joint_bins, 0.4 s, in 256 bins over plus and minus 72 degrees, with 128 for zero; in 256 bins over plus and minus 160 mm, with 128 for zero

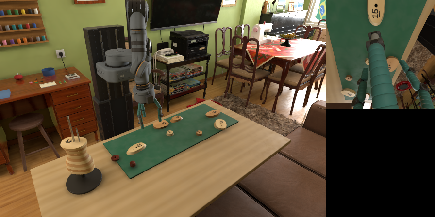R joints -39 72 39 128 14 20 -19, 428 -23 932, 0 12 -99, -61 -79 -9, 101. Torso joints 866. Base. Camera 1224 -502 1526, -71 51 -49, 58 81 -1

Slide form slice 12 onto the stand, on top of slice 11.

74 167 140 128 165 119 65 200 128 128 128 128
